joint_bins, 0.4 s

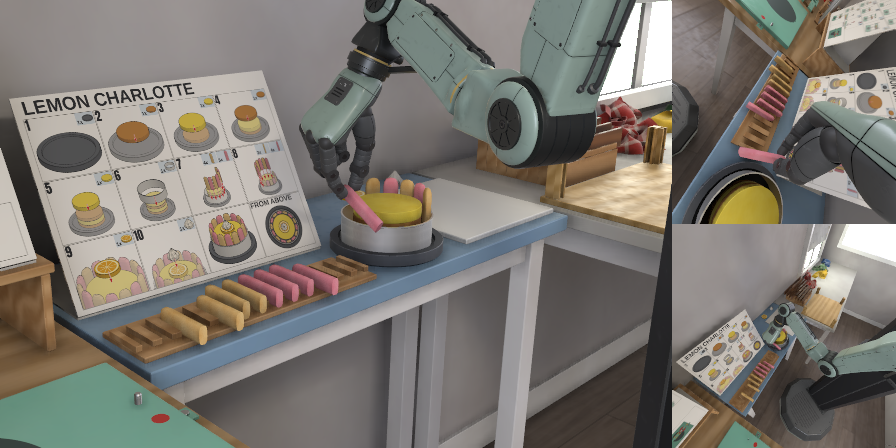R joints 79 13 100 24 -106 -92, 234 -450 128, -19 -23 -95, 92 29 -25, 0, tips 19 43 148, 22 68 150, 8 54 76, -14 51 68. Torso joints 777. Base. Camera 590 749 486, -26 -91 -32, -96 27 2

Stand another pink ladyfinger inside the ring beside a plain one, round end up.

123 86 194 78 172 153 1 128 128 128 128 128 128 128 128 128 128 128 128 128 128 128 128
